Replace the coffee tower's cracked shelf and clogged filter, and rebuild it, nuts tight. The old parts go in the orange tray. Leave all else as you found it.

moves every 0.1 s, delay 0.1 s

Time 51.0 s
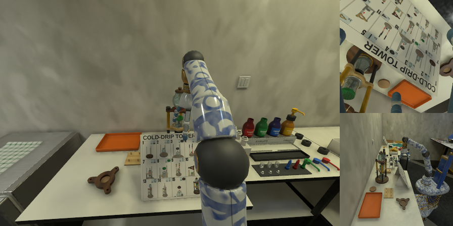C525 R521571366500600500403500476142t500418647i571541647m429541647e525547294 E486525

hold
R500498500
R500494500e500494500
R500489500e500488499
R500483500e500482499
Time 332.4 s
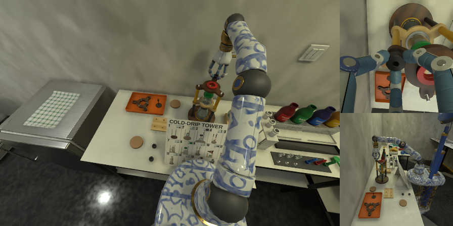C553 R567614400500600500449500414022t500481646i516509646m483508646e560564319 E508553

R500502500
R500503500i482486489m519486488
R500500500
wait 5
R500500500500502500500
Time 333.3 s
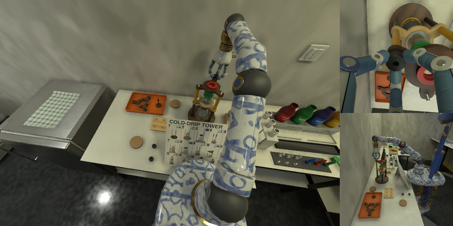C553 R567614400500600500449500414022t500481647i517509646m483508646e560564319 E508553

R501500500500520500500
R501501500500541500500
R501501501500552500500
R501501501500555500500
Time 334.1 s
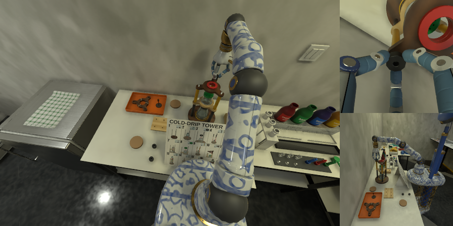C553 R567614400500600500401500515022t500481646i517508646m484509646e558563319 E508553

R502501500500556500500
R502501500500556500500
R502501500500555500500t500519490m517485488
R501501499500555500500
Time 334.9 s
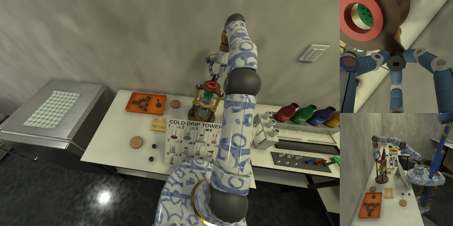C553 R568614400500600500519500598022t500481646i517509646m484509646e554563320 E508553

R501501499500555500500
R501501499500555500500
R501501499500556500500t500518491i480487488m516484489
R501501499500556500500
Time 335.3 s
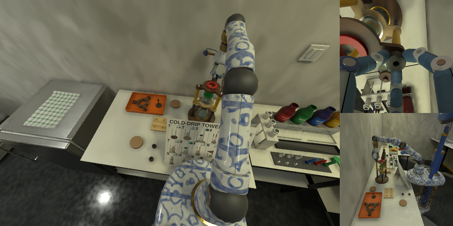C553 R568614400500600500578500563022t500481646i517508646m484509646e552563320 E508553

R500501499500555500500
R500501499499555500500
R500501499499555500500
R500501499500555500500
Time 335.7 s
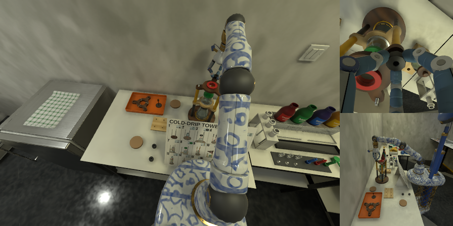C553 R568614400500600500597500478022t500481646i517508646m484509646e550563321 E508553

R500501499500555500500
R500501499500555500500
R500501500499556500500
R499501500499553500500
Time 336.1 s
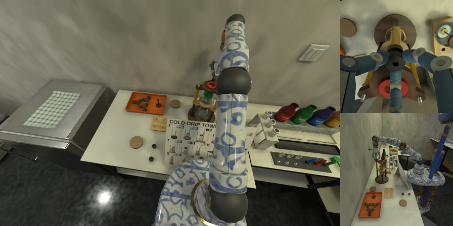C553 R568614399500600500560500420022t500480646i517508646m483508646e547563321 E508553

R500501500500535500500
R500501500500514500500
hold
hold
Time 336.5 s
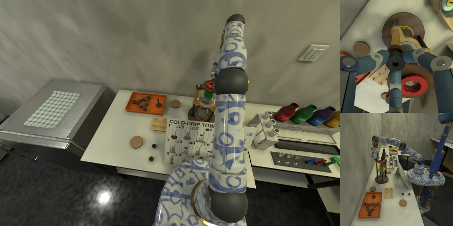C553 R568614400500600500512500401022t500480646i516508646m483508646e546564322 E508553

R500500500500500500500
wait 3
Rt500517492i484488490m516488491
R500500500500499500500t500508497i492495496m507494496
R500501500500497500500t500499500i500500501m500499500
R500501500500482500500t500499500i501500500m499500500
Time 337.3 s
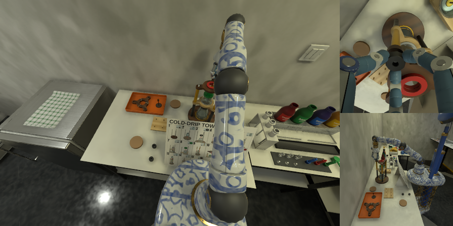C553 R568614400500600500513500401023t500480647i517509646m483508646e546564322 E508553

R500501501500462500500t500498500i501500500m499501500
R500501501500449500500t500498499i502501499m499502499
R500501500500446500500t500497499i503501499m497502499
R500500500500445500500t500496500i504503500m496504500
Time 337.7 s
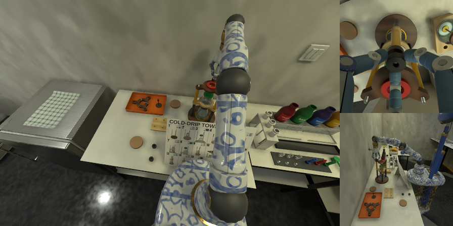C553 R568615400500600500564500423027t500477646i518510646m481509646e548564321 E508553

R500499500500445500500t500497500
R501499500500445500500
R500499499500445500500m500501500
R500500500500446500500
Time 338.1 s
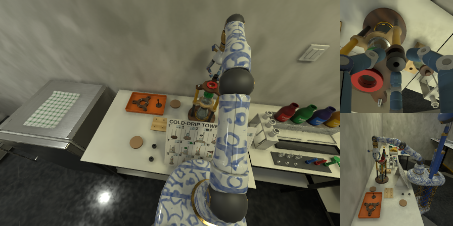C553 R568615400500600499600499492035t500474646i522512646m477513646e550564321 E508553

R500500500500445500500
R500500500500445501500
R501499500500445501500
R500500500500445500500
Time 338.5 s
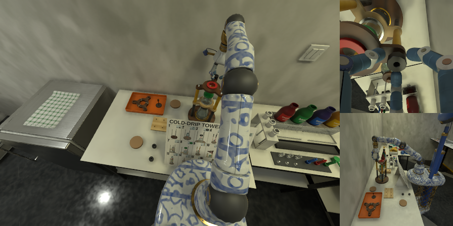C553 R568615400500600499575500566035t500474646i522512646m478513646e552563321 E508553

R500500500500446500500
R500499500500446500500
R500499500500445500500
R500500499500445500500
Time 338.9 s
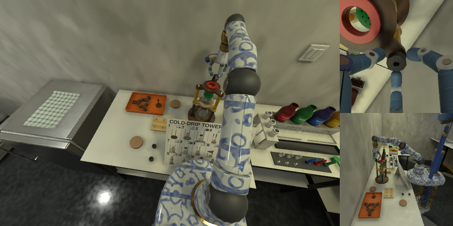C553 R568615400500600499505501600035t500474646i522512646m478513646e554564320 E508553

R500500499500445500500
R500500500500446500500
R500500500500446500500
R500500500500445500500
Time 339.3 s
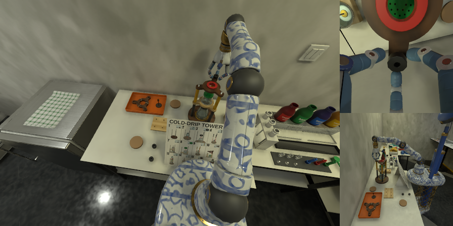C553 R568615400501600500432501574035t500474646i522512646m478513646e555563320 E508553

R500499500500445500500
R500500500500445501500
R500500500500446500500
R500500500500445500500
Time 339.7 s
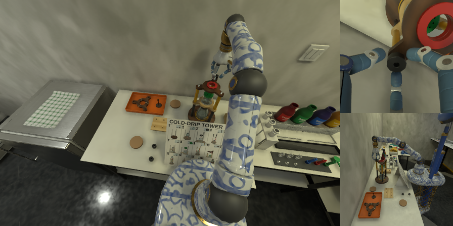C553 R568615400500600500401500513035t500474646i522512646m478513646e558564320 E508553

R499499500500445500500
R500500500500445500500t500504500i496498500m504498500
R500500500500446500500
R500500500500461500500
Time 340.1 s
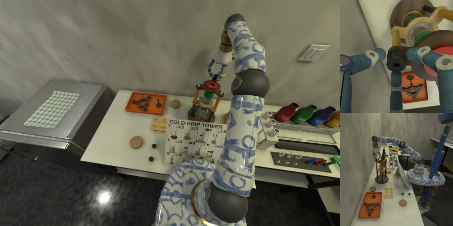C553 R568615400500600500428500430032t500476646i521512646m479512646e560564320 E508553

Rt500504500i496498500m504498500
R500499499500513500500i496498500m504498500
R500499499500538500500t500504500i501500500m501499500
R500500500500552500500t500501500i498499499m502499499
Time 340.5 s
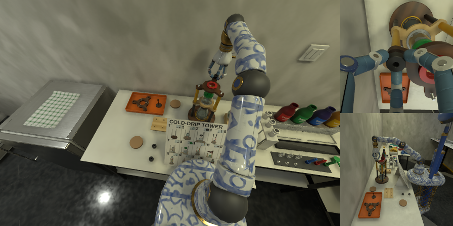C553 R567615400500600499435500424025t500479646i517510647m482511647e560564320 E508553

R500500500500556500500t500507497i490494495m509493495
R500500500500557500500t500513494i482490490m517488490
R501500500500557500500t500516491i479488487m521485487
R501500500500557500500t500516492i480488488m519486488
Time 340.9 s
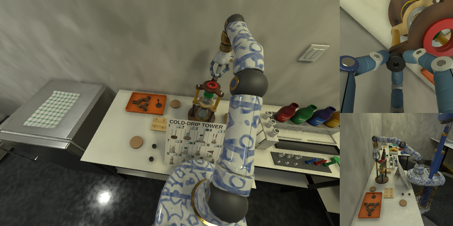C553 R568615400500600500400500495022t500481646i516509646m484511646e558564319 E508553

R501499500500557500500
R501499500500557500500t500515493
R501499500500556500500m518485488
R501499499500556500500
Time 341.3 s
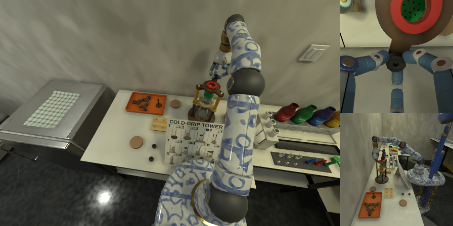C553 R568615400500600500429500570021t500481646i516509646m484511646e556563320 E508553

R501500499500557500500
R501500499500557500500
R501499499500556500500
R501500499499556500500
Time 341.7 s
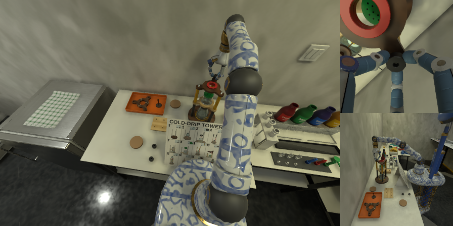C553 R568615400500600500503500600021t500481646i516509646m484511646e554563320 E508553

R501500499499556500500
R501500499500556500500
R500500499500557500500
R500499499500557500500
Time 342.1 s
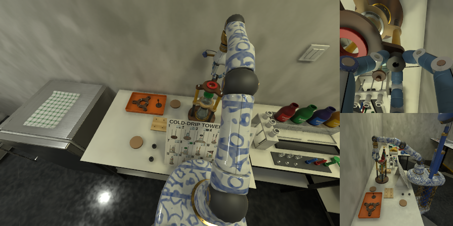C553 R568615400500600500575500566021t500481646i516509646m484511646e552563320 E508553

R500500499500557500500m517484489
R500500499500556500500
R500500499500556500500
R500500499499556500500
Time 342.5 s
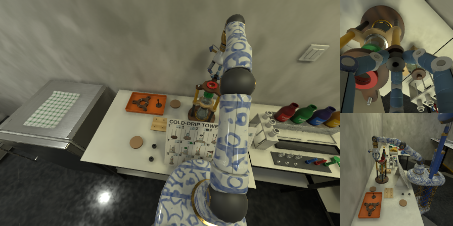C553 R568615400500600500599500490021t500480646i515509646m484510646e550563321 E508553

R500500499499557500500t500516492i482489489
R499500500500557500500
R499500500500556500500
R499500500500556500500
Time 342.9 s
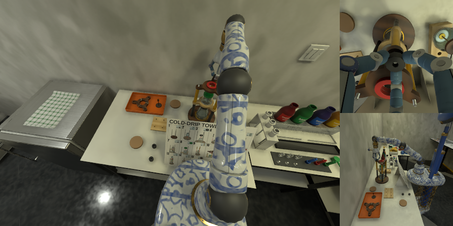C553 R568615400500600500560500420021t500480646i515509645m484509646e548564321 E508553

R500500500499556500500
R500500500499540500500
R500500500500518500500
hold
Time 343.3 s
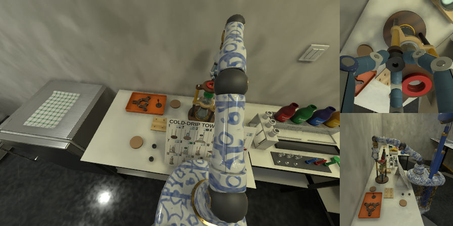C553 R568615399500600499499499400021t500480646i515509645m483509646e547565322 E508553

Ri483488490m518485488
Rt500515492i485489491m517487489
Rt500507497i493495497m508494496
R500500501500498500500t500499500i500501500m500500501
R500500501500482500500t500499500i501501500m499500500
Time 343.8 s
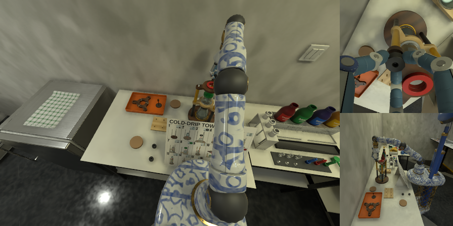C553 R568615400500600500498500400022t500480646i515509646m483510646e546564322 E508553

R500500500500461500500t500498500i501500500m499500500
R500500500500448499500t500498500i502500499m498501499
R500500500500445500500t500497500i503500500m497502500
R499500500500444500500t500497500m498502500
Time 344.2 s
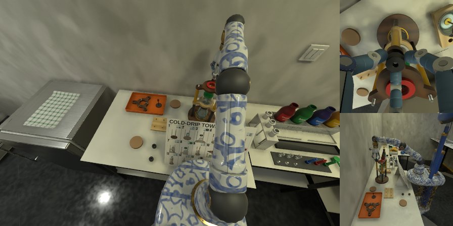C553 R568615400500600500552499415027t500477646i517511646m481510646e547564322 E508553

R500500500501444500500t500499500i502501500m498502500
R500499500501443500500t500499500i503501500
R500499500500443500500m499501500
R500500500500444500500m499501500
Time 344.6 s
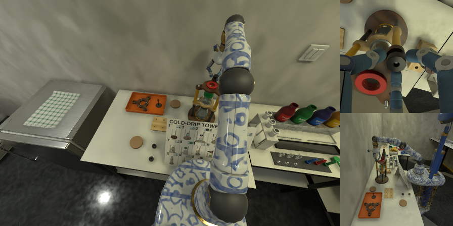C553 R567615400500600500598500481033t500475646i520512646m479512646e549563321 E508553

R501500500500445500500i502500500
R500499500500444500500
R500500500500444500500
R500500500500444500500
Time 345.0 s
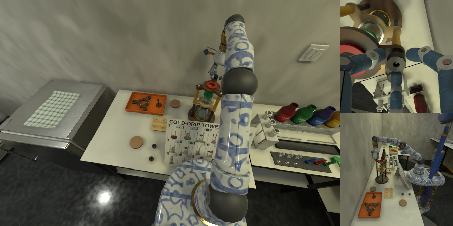C553 R568615400500600500581500558035t500475646i522512646m478513646e551563321 E508553

R500499499500444500500i500501500
R500499499500444500500
R500500500500444500500
R500500500500444500500
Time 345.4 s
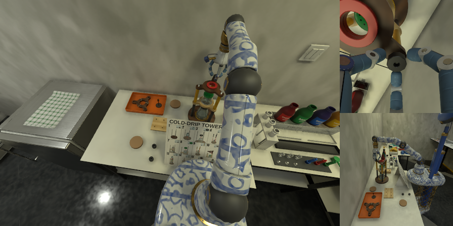C553 R567615400500600500513500599035t500475646i522513646m478513646e553563320 E508553

R500500500500444500500
R500500500500443500500
R500500500500444500500
R500500500500444500500
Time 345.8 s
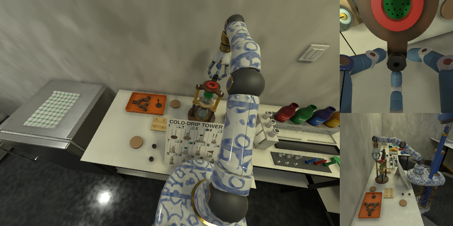C553 R568615400500600500436500577035t500475646i522513646m478513646e556563320 E508553

R500499499500444500500
R500499499500444500500
R500500500500444500500
R500500500500444500500
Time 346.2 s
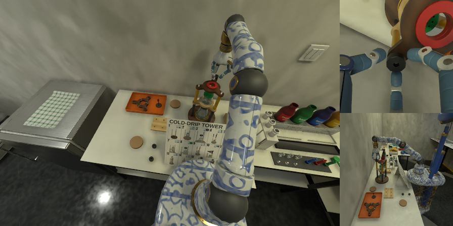C553 R568615400500600500400500506035t500475646i522513646m478513646e558563319 E508553

R500500500500444500500
R500500500500445500500t500504500i497498500m504498500
R500500500500445500500
R500500500500460500500m504498500
